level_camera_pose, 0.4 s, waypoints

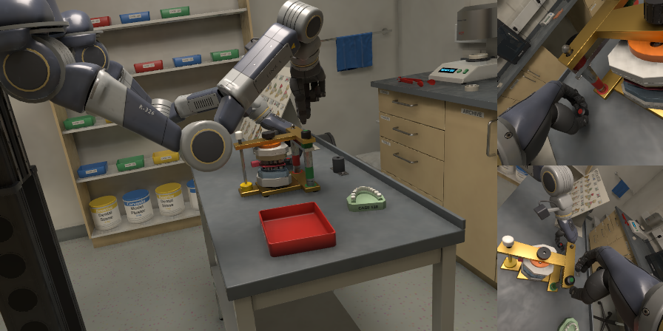R 103 200 933, 0 100 0, 16 0 99, 38, tips 15 20 124, 24 73 125, 6 73 125, -10 40 66, -21 39 59. L 65 360 1111, 0 100 -1, -99 0 16, 14, tips 15 -32 124, 25 -60 126, 7 -62 126, -10 -43 56, -22 -41 51. Base. Camera 393, -4 31 95, 99 13 0
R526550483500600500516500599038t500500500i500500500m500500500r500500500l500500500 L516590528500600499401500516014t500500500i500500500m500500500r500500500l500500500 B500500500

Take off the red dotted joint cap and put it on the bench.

Rm500499500 L516595528500600499401500516000t503476491i497514495m499514494r500501500l501501500
